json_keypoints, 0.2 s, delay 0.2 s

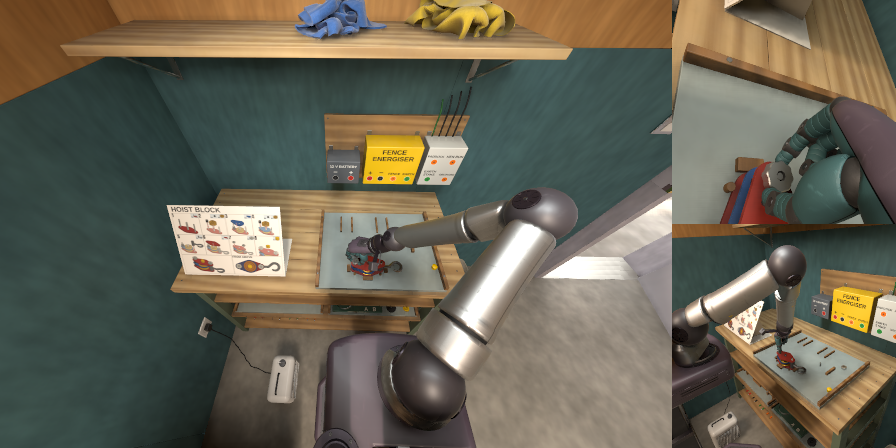R 465 90 86, 0 0 -100, 44 90 0, 10, tips 15 29 124, 16 65 125, 7 44 73, -10 41 65, -21 39 58. Base. Camera 19 155 865, 63 2 -78, 3 -100 0
{"arm": {"points": [465.1, 90.3, 205.8, 458.3, 76.8, 85.8, 471.7, 103.8, 85.8], "thumb": [15.0, 29.1, 124.5], "index": [15.8, 64.9, 125.2], "middle": [6.6, 43.6, 73.3], "ring": [-9.8, 40.5, 64.7], "little": [-21.2, 39.3, 58.4]}, "base": [0.0, 0.0, 0.000]}

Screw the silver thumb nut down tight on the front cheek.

{"arm": {"points": [465.5, 88.9, 205.9, 457.4, 82.8, 86.0, 472.7, 95.7, 85.9], "thumb": [19.2, 64.3, 108.9], "index": [21.5, 30.6, 109.1], "middle": [6.6, 43.6, 69.1], "ring": [-9.8, 40.3, 60.7], "little": [-20.0, 39.4, 54.8]}}
